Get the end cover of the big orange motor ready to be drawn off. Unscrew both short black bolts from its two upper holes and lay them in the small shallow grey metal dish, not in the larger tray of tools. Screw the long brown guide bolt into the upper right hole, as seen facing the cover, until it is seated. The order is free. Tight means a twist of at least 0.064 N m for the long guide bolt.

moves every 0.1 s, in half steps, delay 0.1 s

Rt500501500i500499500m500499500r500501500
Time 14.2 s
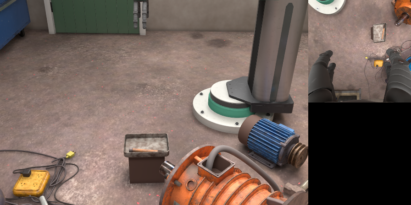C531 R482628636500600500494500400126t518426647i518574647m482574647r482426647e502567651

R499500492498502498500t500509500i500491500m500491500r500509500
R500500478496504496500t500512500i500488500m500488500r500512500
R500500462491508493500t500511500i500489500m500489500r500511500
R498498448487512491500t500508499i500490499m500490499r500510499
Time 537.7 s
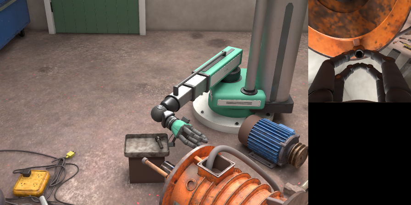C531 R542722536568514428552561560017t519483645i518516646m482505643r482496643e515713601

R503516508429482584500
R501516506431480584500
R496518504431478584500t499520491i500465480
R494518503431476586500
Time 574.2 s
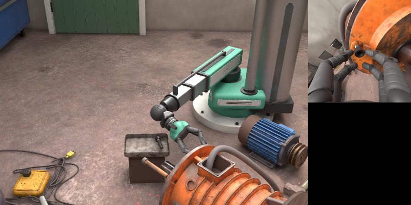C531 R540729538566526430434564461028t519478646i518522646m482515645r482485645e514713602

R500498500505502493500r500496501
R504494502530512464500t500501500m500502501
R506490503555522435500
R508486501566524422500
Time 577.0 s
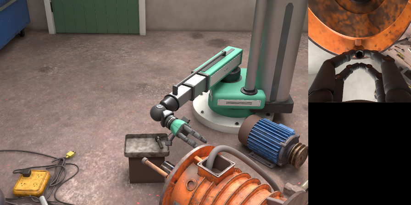C531 R541723537568516428539575553015t519484645i518516646m482504643r482494643e514713602

R503516508431480584500
R501518506433478584500
R498518502433474586500
R494518501431474586500
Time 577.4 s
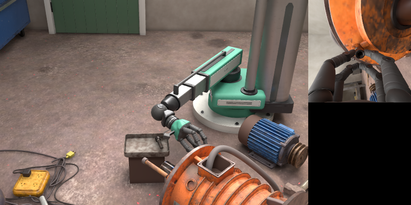C531 R541726539567520428477597506016t520485645i518516647m482504643r482494643e515713603

R494518499436474578500t499516493i500472486m500479488r500521489
R496512498461484547500t500505498i500490496m500493497r500507497
R498508500488494517500t500499500i500501500m500501500r500499500
Rt500498500i500502500m500502500r500498500
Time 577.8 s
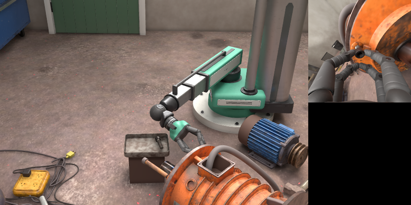C531 R540728538566525429435566462016t520484645i518517647m482504644r482493644e514713602

R502504500t500497500i500503500m500503500r500497500
Rt500497500i500504500m500504500r500497500
Rt499495500m500512501r500490501
Rt498494501m500513502r500489502
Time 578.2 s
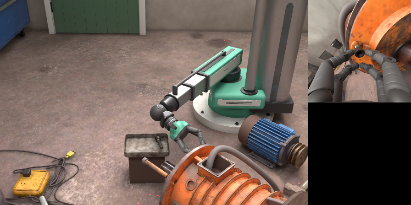C531 R540729539566525430434565461024t520480645i518520647m482507644r482490644e514713602

Rt499497501m500512502
Rt499501501r500494502
Rr500497501
hold
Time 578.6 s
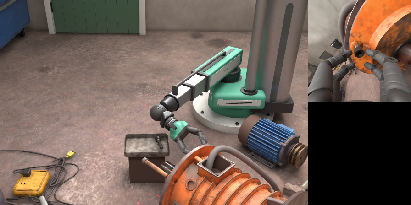C531 R540729539566526430434565461030t519476646i518522647m482520646r482480646e514713602

Rr500499500
hold
Rm500501500
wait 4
R502494504528512467500
R505488508559524431500
R505486506568526420500
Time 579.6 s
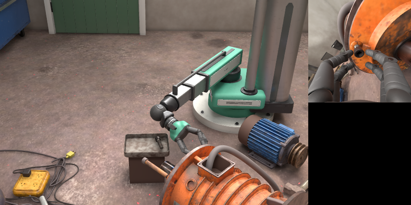C531 R540728539566525430440574470028t518478647i518522647m482522646r482478647e514713602

R504484502567524418500
R502484498569522416500
R500484496569520418500
R497486494569520418500
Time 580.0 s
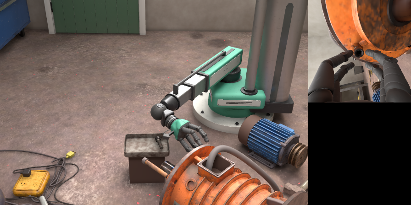C531 R541725539567519428497597523028t518478647i518522647m482522646r482478647e515713603

R495486492571518418500
R495488489571516418500
R494490485566516424500t500504500i500495499m500496500r500504500
R497494490541510453500t500505500i500494499r500505500
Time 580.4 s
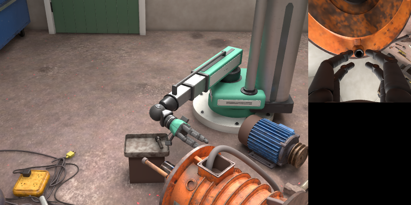C531 R540722538568514428555556563028t518478647i518522647m482522646r482478647e513713602

Rt500505500m500496500r500505500
R500500500t500505500i500495500m500496500r500505500
Rt501500500i500501500m500496500r500505500
Rt500499500m500496500r500505500
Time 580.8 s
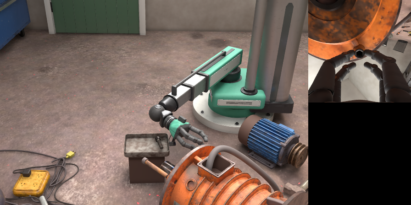C531 R540721536568513428567531568020t518482647i518518647m482518646r482483647e513713601

Rm500496500r500505500
R500500500m500496501r500504500
Rm500496500
Rt500507498i500492498m500493498r500507497
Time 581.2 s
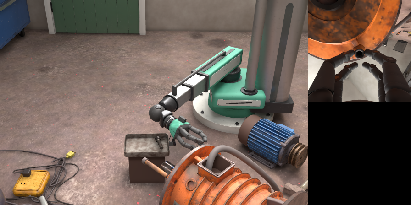C531 R540721536568513428567531568022t518481647i518519647m482514647r482489647e513713601

Rt500517493i500478491m500481490r500520490
Rt500525488i500467483m500471482r500530481
R500500500496498504500t500525488i500466481m500473482r500528482
R505504506473494531500i500466481
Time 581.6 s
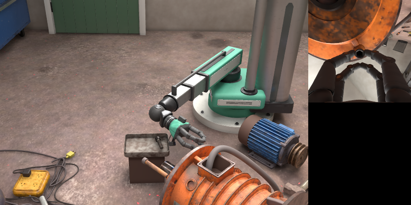C531 R540721536568513427567531568016t518484646i518516646m482506644r482496644e513713601

R509508509447488562500m500474484
R509510509436484576500
R507514509434484578500
R505516508434482580500
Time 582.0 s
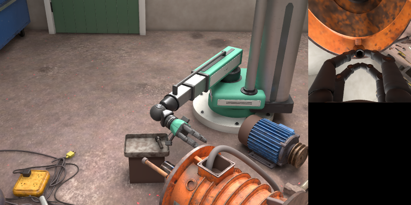C531 R541722538568515428542573554016t519485646i518517646m482506644r482496643e514713602

R503518506434480580500
R500518504436478580500
R498518502436478580500t499522490i500464480
R494518499437476582500
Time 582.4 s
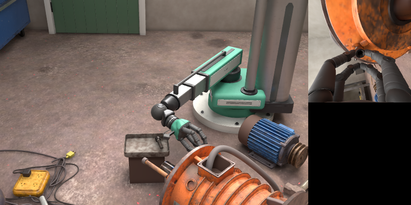C531 R541725539567519428484598511016t519486645i518517647m482506644r482496643e515713603

R492518497436476580500
R489516493436476578500i501463478
R487514491436474578500
R487510489434472576500
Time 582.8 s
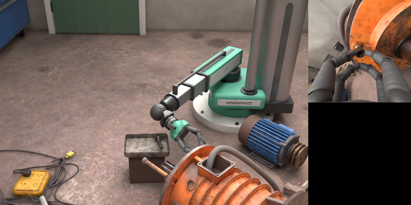C531 R540728539566525429435565461016t519486645i518517647m482506644r482496643e514713602

R487508487434472574500
R489506487432472572500i501465480
R489502489435474568500t500518492i501473487m500480489r500520489
R493502493460484543500t500507498i500491498m500493497r500507497
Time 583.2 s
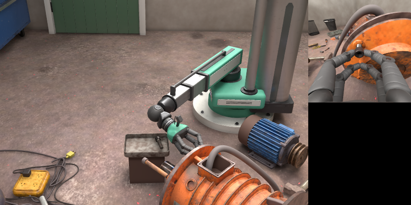C531 R537730537566527430429496430015t519484646i518515645m482506644r482496643e511713600

Rt500500499i500501501m500501500r500499500
R500502500498500504500t499499499i500503501m500502500r500498500
Rt499498499i500504500m500503500r500497500
Rt499497500i500504500m500504500r500497500
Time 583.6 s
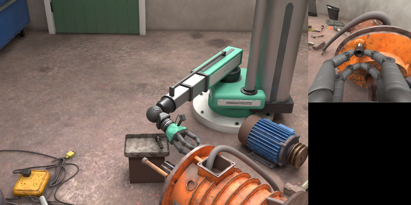C531 R536730536566527430437470429020t519482647i518517646m482508644r482494644e510713599

Rt499495500i500506500m500511501r500488501
Ri500504500m500515502r500487502
Rt500499500i500501500m500516503r500488502
Rm500515503
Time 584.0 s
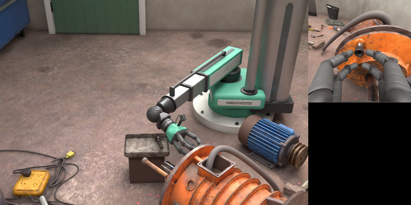C531 R536730536566527430437470429030t518477646i518523646m482514644r482485645e510713599

R504498500506500495500m500514504r500496501
R506498503529510469500m500513504
R509500509554522442500m500512504
R513500511567528430500
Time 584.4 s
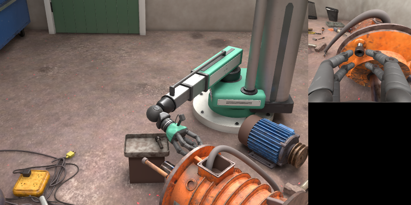C531 R536730537566527430432483429028t518478646i518522646m482523645r482479646e510713600

R515496508568528426500
R513492509566526426500m500500501
R511490507566526426500m500497500
R511490505566526424500m500492499
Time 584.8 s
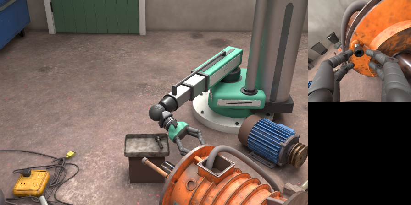C531 R539729539566526430430554454028t518478646i518522646m482532648r482478646e513713602

R508488503564526424500m500492498
R506486501564524422500m500493498
R504486500564522422500
R502486498564520422500
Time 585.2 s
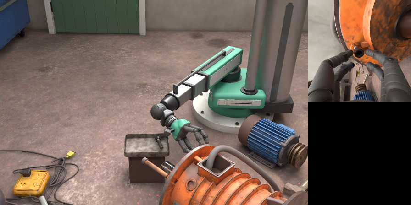C531 R541726540567522429472596503028t518478646i518522646m482524647r482478646e515713603

R500486496564520420500
R495486494564518422500
R495488491566516422500
R495488489568516424500
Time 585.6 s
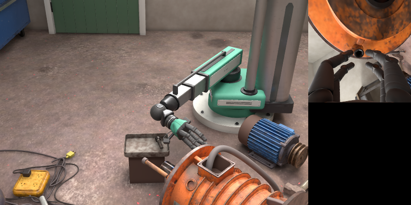C531 R541723539568516428532582548028t518478646i518522646m482522646r482478646e514713603

R495492489563514431500t500504500i500497500m500496500r500504500
R495496492539508455500t500505500i500496500r500505500
R498500496i500496500m500495500
Rt500505500i500496500m500495500r500505500
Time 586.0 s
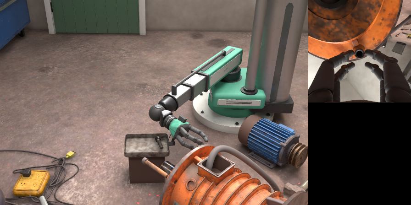C531 R540721536568514428566532568023t518481646i518520646m482520646r482481647e513713601

Rt500500501i500501500m500495500r500505500
Rt500499500i500501500m500495500r500505500
Rm500495500r500505500
Rt500500499m500495500r500504500
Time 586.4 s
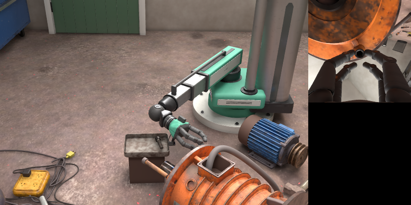C531 R539721536568514428566531568022t518482647i518520647m482515646r482486647e512713601

Rt500511496i500487496m500489495r500511495
Rt500520492i500474489m500478488r500522488
R502502500494500505500t500526488i500466482m500471481r500530481
R505504506471494531500m500475484r500525484
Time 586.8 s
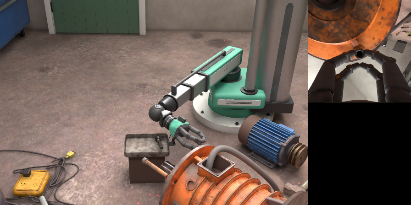C531 R540721536568514428566531568017t518484646i518517646m482506644r482494644e512713601

R509506509446488560500i500466482r500525484
R509510509436486576500i500467482
R507514509434484580500
R505516508434482580500
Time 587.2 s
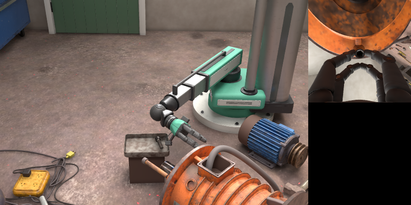C531 R541722538567515427542573554016t519485646i518517646m482505643r482495643e514713603

R503516506436480580500
R500518504437478582500
R498520502437478582500i500465481
R494520499437476582500
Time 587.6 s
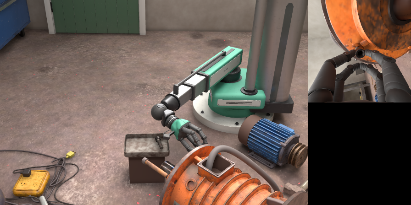C531 R541725539567519428484598511017t519486645i518518647m482505643r482495643e515713603

R492518497437474582500
R489516493436474580500
R487514491434474578500i501464480
R485512490434474576500
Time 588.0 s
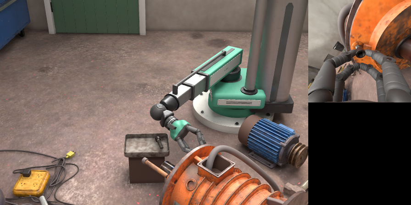C531 R540728539567525430435565462016t519486645i518518647m482505643r482495643e514713602

R487510487432472574500
R487506487432472574500
R487502487435474568500t499518492i501473487m500481489r500519489
R493500491459484543500t499507497i500491497m500493497r500507497
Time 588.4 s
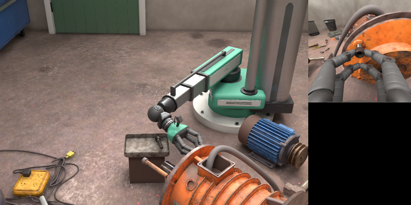C531 R537730537566527430428496430016t519485646i518516646m482505643r482495643e511713600

R498502496486494516500t500500499i500502501m500501500r500499500
Rt500499499i500504501m500502500r500498500
Rt500498499i500504501m500503500r500497500
Rt500497500i500504501m500504500r500496500
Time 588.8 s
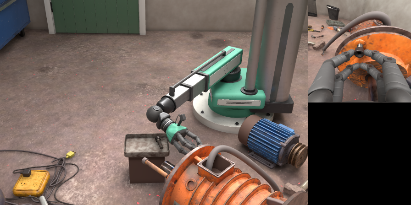C531 R536730536566527430437470429020t520482646i518518646m482507643r482493644e510713599

Rt499495500i500505500m500510502r500489502
Ri500502500m500511502r500488502
Rt499499501m500513504r500489503
Rm500514504
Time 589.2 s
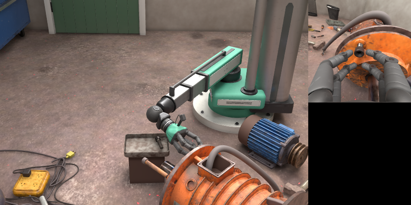C531 R536730536566527430437470428030t519477646i518523647m482513644r482483645e510713599

Rm500514504
Rm500515504r500498500
Rm500515504
Rm500515504
Rm500515504
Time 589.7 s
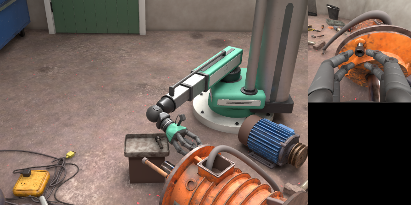C531 R536730536566528430437470429028t518478647i518522647m482519645r482478646e510713599

hold
Rm500515504
hold
Rm500515504
Rm500515504
Rm500516504
hold
R504498496504500496500m500516504
R506498501527512471500
R511500507554522442500m500515504
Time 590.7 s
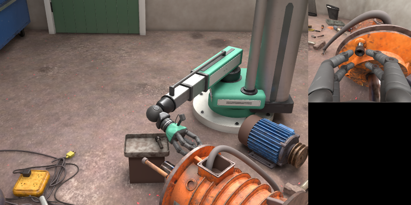C531 R536730537566528430436472429028t518478647i518522647m482522646r482478646e510713600

R515498508566526428500
R515496506566526426500m500503501
R513494507566526426500m500497500
R511492507566526424500m500494499
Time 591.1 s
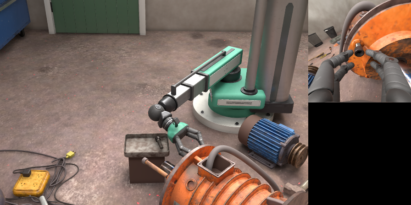C531 R538730538566527430426537444028t518478647i518522647m482537650r482478646e512713602

R511488507566526424500m500489497
R510488503564526424500m500489497
R506486501564524422500
R504484500564522422500
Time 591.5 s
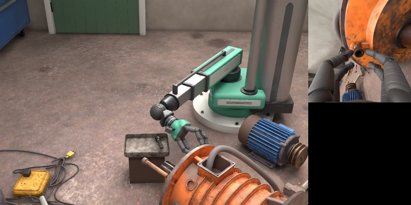C531 R541727540567523429458590490028t518478647i518522647m482527648r482478646e514713603

R502484498564520422500
R500486496566520422500m500499500
R495488494566518422500
R493488491566518422500
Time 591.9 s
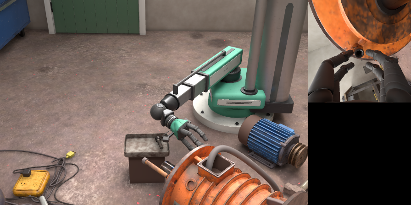C531 R541724539568518428517591539028t518478647i518522647m482523647r482478646e514713603

R493490489566516424500
R495492489562514429500t500505500i500496500m500495500r500504500
R497496492539508455500t500506500i500495500r500505500
R500498496t500506500i500495500m500494500
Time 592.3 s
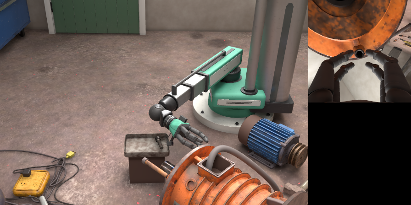C531 R540721537568514428563539567027t518479647i518522647m482522647r482478646e513713602

R500500500502500498500t500501500i500495500m500494500r500505500
Ri500500499m500494500r500505500
Rt500500499m500494500r500505500
Ri500501500m500495500r500505500
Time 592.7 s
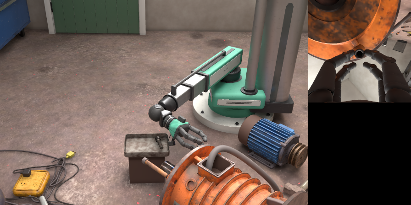C531 R539721537568514428566531568021t518481647i518518647m482515647r482484647e512713601

Rt500506498i500494499m500494498r500505498
Rt500516494i500480493m500482491r500517492
Rt500524489i500469485m500472483r500527484
R500500500494500505500t500526487i500466481m500473482r500527483
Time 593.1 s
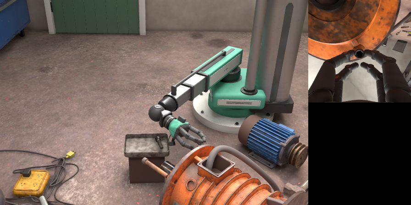C531 R539721537568514428566531568019t518483647i518518646m482507645r482492644e512713601

R504504504471494531500t500526487i500466481r500526484
R509506509445488563500m500475484r500525485
R509510511434484576500
R507514509434484578500t499524488
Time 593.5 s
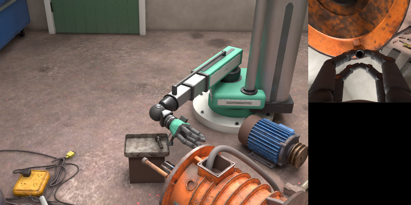C531 R540722537568514428553559561017t519485646i518517646m482504643r482494643e513713602

R505516508436482578500
R503516506436480580500
R500518504436478580500
R496518502436478580500
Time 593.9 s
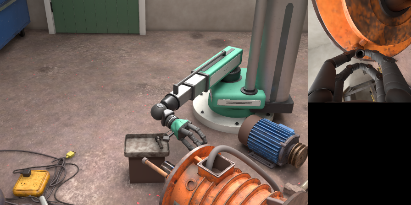C531 R541724539567519428498597523017t519485646i518518647m482504643r482494643e515713603

R494518501436478580500i500464479
R492518497436476580500
R489516495436474578500
R487514493436474576500
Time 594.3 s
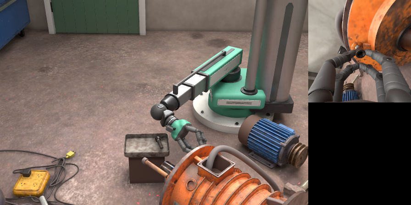C531 R540727539567524429443578473017t519486645i518518647m482504643r482494643e514713603

R487512489436474576500
R485508490434472576500
R487504487432472574500
R489502487435474568500t500518492i500473487m500481489r500519489
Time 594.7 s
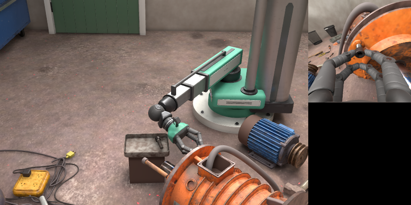C531 R538729538566527430426514435016t519485646i518517646m482504643r482494643e512713601

R491502493460484541500t500507497i500491497m500493497r500507497
R498502498487494513500t500500499i500502501m500501500r500499500
R500502500t499499499i500503501m500502500r500498500
R500502500500500500500t499498499i500504501m500503500r500497500
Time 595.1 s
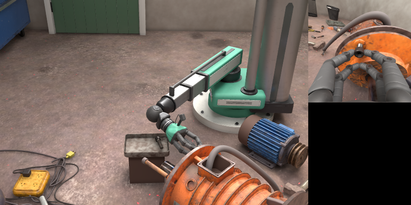C531 R536729536566527430437470429018t520483646i518517645m482505644r482493643e510713599

Rt499497500i500504500m500503500r500497500
Rt500495500i500505500m500511501r500490501
Ri500502500m500512502r500489502
Rt500499500m500511502r500490502
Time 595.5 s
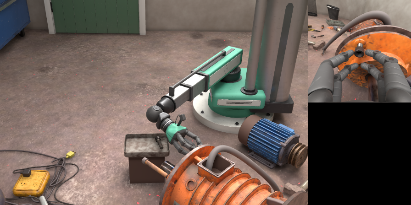C531 R536730536566527430437470429028t519478646i518522646m482512644r482487644e510713599

Rm500509502r500494502
R502500500504502496500m500509502
R504500504529512471500t500500501m500509503r500498501
R509500509554522444500m500509503
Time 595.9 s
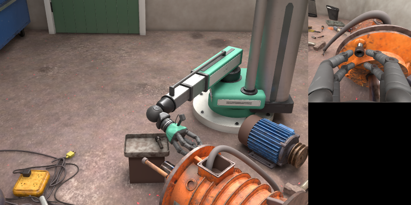C531 R536730536566527430434476429029t519478646i518522646m482519645r482479646e510713599

R511498511565526430500m500507502
R513496511568528426500m500504501
R513494509566528426500m500499500
R513492507566528426500m500496499
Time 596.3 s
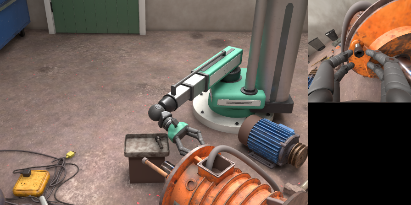C531 R538729539566527430427546449029t519477647i518522646m482527648r482478646e512713602

R511490505566526424500
R508488503564524422500
R506486501564524422500
R504486500564522422500m500499500
